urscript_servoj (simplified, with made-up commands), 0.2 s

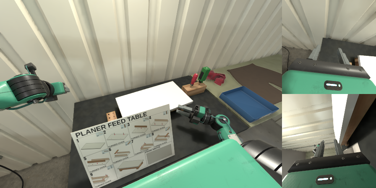R joints -29 26 30 117 -61 56 10, 424 -374 145, 72 70 0, 0 0 -100, 34. L joints 100 50 -101 119 -131 70 78, 644 211 282, 72 0 -70, -1 -100 -1, 60. Torso joints 706. Base. Head -20 45. Camera 130 -29 660, 67 -25 -70, -35 -94 0
right: servoj([-0.5048, 0.4566, 0.5154, 2.0397, -1.0565, 0.9792, 0.1803])
right: rq_move(177)
left: servoj([1.7429, 0.8804, -1.7710, 2.0836, -2.2942, 1.2170, 1.3683])
left: rq_move(116)
set_torso([0.706])
set_base([0.000, 0.000, 0.0000])
set_head([-0.3540, 0.7782])

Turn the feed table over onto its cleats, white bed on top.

right: servoj([-0.5130, 0.4802, 0.5544, 2.0943, -1.0578, 0.9656, 0.2543])
set_base([0.000, 0.000, 0.0001])
